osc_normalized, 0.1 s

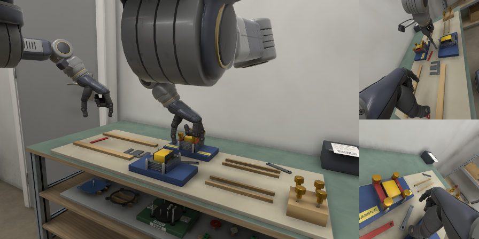R 496 -30 88, 0 0 -100, 47 -88 0, 45, tips 15 5 124, 15 88 125, 7 43 74, -10 40 66, -22 40 59. L 435 299 145, 0 0 -100, -64 77 0, 46, tips 15 -5 125, 15 -88 125, 6 -44 74, -10 -40 66, -22 -39 60. Base. Camera -157 -336 329, 86 45 -23, 47 -88 4

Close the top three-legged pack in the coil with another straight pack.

[0.000, 0.006, -0.054, -0.001, 0.001, -0.015, 0.06, 0.000, 0.000, 0.000, 0.000, 0.000, 0.000, 0.000, 0.000, 0.000, 0.000, 0.000, 0.000, 0.000, 0.000, 0.000, 0.000, 0.000, 0.000, 0.000, 0.000, 0.000, 0.06, 0.000, 0.000, 0.000, 0.000, 0.000, 0.000, 0.000, 0.000, 0.000, 0.000, 0.000, 0.000, 0.000, 0.000, 0.000, 0.000, 0.000, 0.000]
